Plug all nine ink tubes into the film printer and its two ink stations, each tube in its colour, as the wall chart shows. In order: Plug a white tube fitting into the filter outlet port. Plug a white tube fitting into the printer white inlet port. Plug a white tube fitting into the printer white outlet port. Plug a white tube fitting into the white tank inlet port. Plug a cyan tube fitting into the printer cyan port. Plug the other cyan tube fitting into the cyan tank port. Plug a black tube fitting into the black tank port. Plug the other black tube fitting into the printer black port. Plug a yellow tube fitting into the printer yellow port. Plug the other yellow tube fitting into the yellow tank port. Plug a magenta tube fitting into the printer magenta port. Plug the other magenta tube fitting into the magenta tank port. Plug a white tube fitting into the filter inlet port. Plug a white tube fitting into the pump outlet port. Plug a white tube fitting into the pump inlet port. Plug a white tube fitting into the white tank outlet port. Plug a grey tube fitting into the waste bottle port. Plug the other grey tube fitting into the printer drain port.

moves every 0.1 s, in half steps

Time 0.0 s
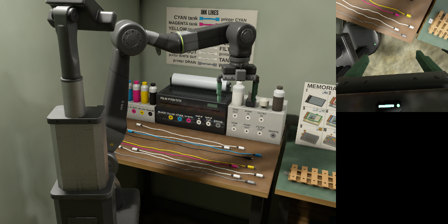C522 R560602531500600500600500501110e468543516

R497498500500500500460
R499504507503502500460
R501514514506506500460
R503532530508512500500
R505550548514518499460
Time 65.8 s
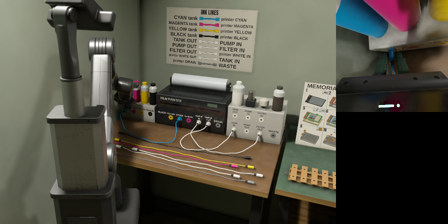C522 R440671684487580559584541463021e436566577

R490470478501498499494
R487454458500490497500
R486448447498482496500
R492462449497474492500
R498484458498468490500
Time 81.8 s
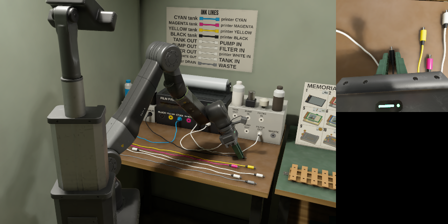C522 R580682574548587487475500403015e495566551

hold
R499498499501500499485
hold
R499498499500500500500
hold
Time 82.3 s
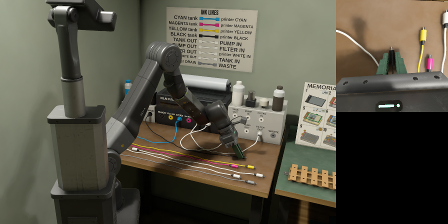C522 R580682574549587488476500403015e495566551

hold
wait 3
R499482499
R496464502500498500500
R479442514500490500500
R462428527500480500500
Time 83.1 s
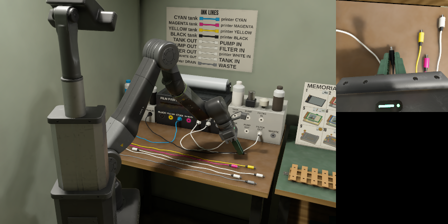C522 R579675576549587489479500402012e491562549

R443430543500472500500
R431442553500466500500
R421458561500466500500
R417472562500466500500
R414486565500468500500
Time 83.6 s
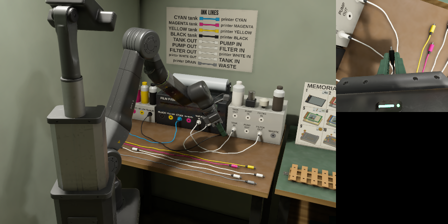C522 R562662588550586502505500400012e475552545

R413494567501470501500
R413500567501470501500
R413500567500470500500
R411500565500470500500
R411498565501470501500
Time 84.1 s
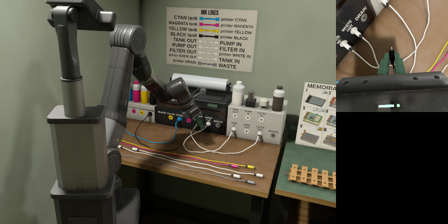C522 R537661608547586517535499406012e464550547

R413498567501470501500
R413498567499468501500
R411500565499468501500
R411498565501470501500
R411498565501470501500
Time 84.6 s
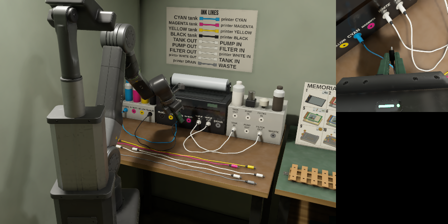C522 R515661625541587528558499419012e455549550

R411498565501470501500
R411500565501470501500
R413502564500470500500
R423510565500468500500
R437522561501466501500
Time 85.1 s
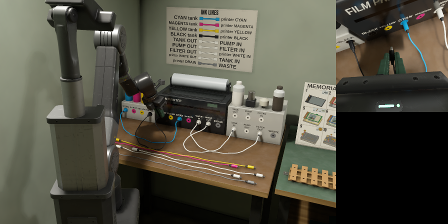C522 R490662645530587540580499441012e448552556

R467538551501466501500
R495546541500470500500
R512534532500480500500
R511516526501490501500
R506502514
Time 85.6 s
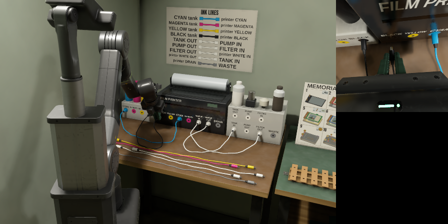C522 R487671656520587546592500460012e450558566

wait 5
R500498497
hold
hold
hold
R507500507
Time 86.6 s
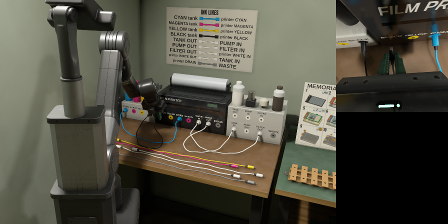C522 R488671656520587546592500460012e450558566

R514500515
R514500518
R509498517
R506498514
R508496515
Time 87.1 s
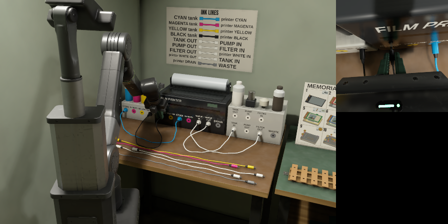C522 R490671660519587546592500460012e451560569

R508498518
R508498521
R509498519
R506498511
R502498504
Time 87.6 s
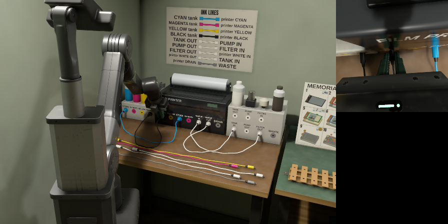C522 R491671662519588544592500460012e452562571

R501498499
R500498497
hold
hold
R501498499501500499510
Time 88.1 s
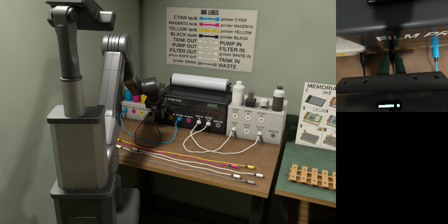C522 R491671662520587546592500460012e452561570

hold
hold
hold
R499498499500500500500
hold
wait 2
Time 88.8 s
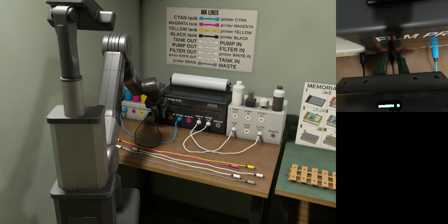C522 R491671662520587546592500460022e452561570

R495484488
R493470475500502500494
R503454452500508500500
R520450430500516500500
R547462418500524500500
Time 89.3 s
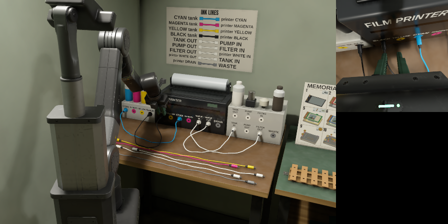C522 R494662650523586545588500453016e451554560

R568484416500532500500
R578498417500536500500
R579498415499536499500
R579498415499536499500
R579498415499536499500
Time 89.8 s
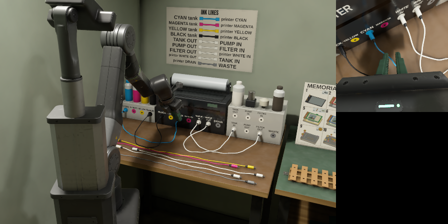C522 R515661628536587534568500427016e456550551

R579498415500536500500
R578498417500536500500
R576500415499536499500
R578498417500536497500
R579498415501536499500
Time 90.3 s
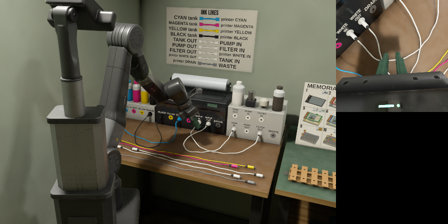C522 R536661606546587521540500409016e463549545

R578498414500534500500
R576498415499536499500
R575498417499536499500
R575498417499536499500
R576498415499536499500
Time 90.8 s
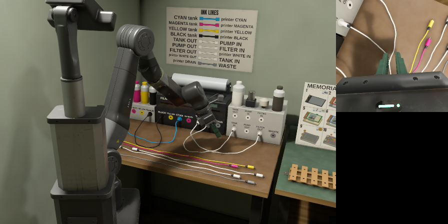C522 R558661583550587504508500400016e471550541

R576500415500536500500
R574506415500536500500
R572514417499538499500
R571522421499538499500
R567536429499536499500
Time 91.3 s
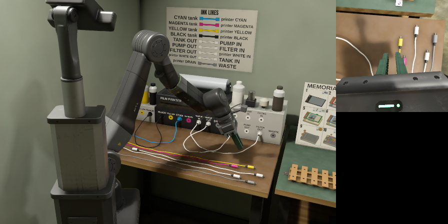C522 R578665561548587487474500403016e485554539

R558546436499534499500
R538544458500522497500
R517534481501510499500
R503520494500504500500
hold
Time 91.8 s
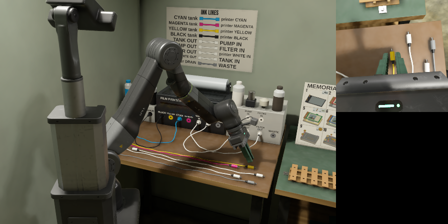C522 R585674553546587480460500408016e496561541

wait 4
R497498500
hold
hold
hold
R499508499
R499518499
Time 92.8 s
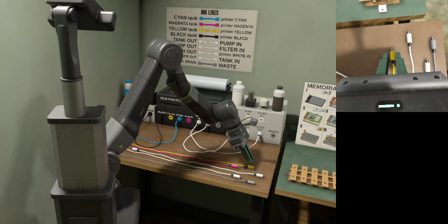C522 R585676554546587480460500408016e496562541

R499524499
R499526499
R499524499
R499518499
R499508501
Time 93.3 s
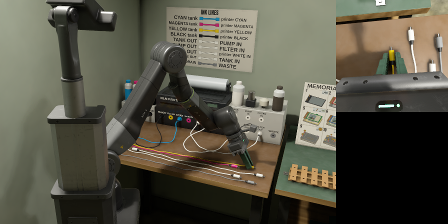C522 R585682553546587480460500408016e499565543

hold
hold
R499498499500498500484
hold
hold
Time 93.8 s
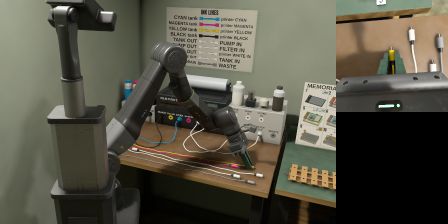C522 R585682554546587480461500408012e500565543

hold
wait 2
R499482499
R494462503500498500500
R480440519501488499500
R462428536500476500500
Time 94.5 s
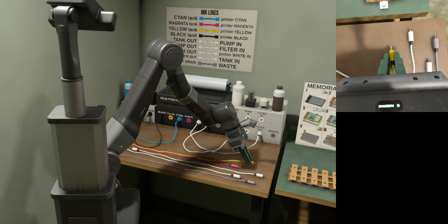C522 R583675555547587483465500406012e495561541

R445430552500468500500
R434442564500464500500
R429460573500464500500
R425474578500464500500
R419488581500464500500
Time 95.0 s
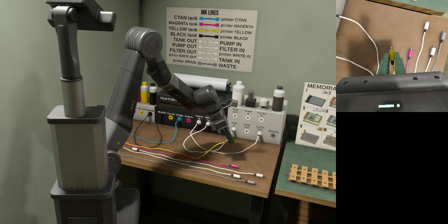C522 R566661573550586498496500400012e477551539

R418496582501466501500
R418500582501466501500
R419500581501466501500
R419500581500466500500
R418500582500466500500
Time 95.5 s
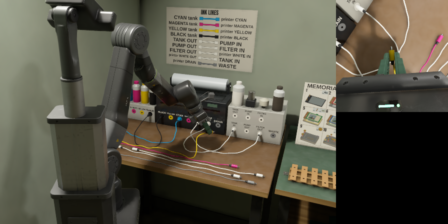C522 R547661593549586512525500403012e466549542

R418498582501466501500
R416498581501466501500
R416500581501466501500
R416500581501466501500
R419498581500466500500
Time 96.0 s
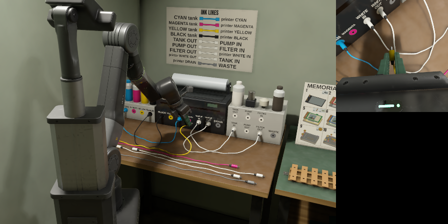C522 R524661615543586527554500416012e458548546

R418498579500468500500
R416500581500466503500
R418502579500466503500
R429510576500464500500
R443520570500462500500
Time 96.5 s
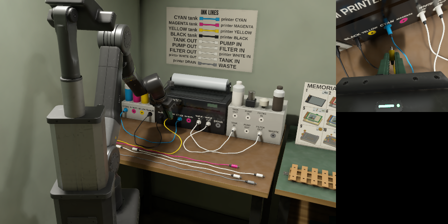C522 R501662639531587539579499439012e452551554

R470538557501464501500
R497546543501468501500
R512536532501478501500
R513516528500490500500
R508504515
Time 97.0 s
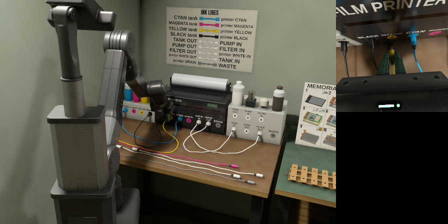C522 R499671651520587546592500460012e455557564

hold
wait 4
R500498497
hold
hold
hold
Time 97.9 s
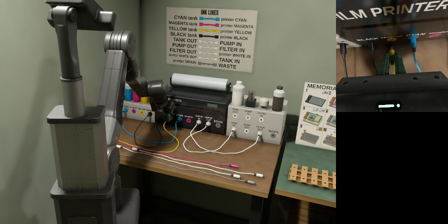C522 R499671652520587545592500460012e455558565

R506498505
R511498512
R511498518
R508496515
R506498514
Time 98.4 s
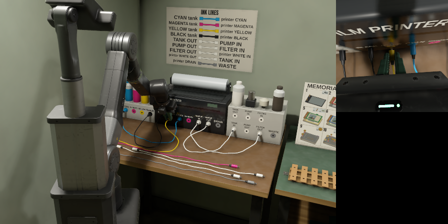C522 R501671655520587545592500460012e456559567

R506498514
R508498518
R509498519
R508498518504500498500
R505498512
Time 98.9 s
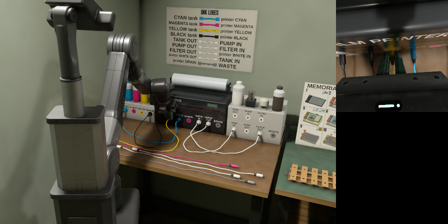C522 R502671657519587544592500460012e457561569

R500498503
R498498496
hold
R498496496
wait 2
R498496496500500500510
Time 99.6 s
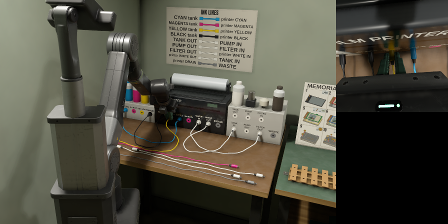C522 R502671657520587546592500460012e457560568

hold
hold
hold
hold
hold
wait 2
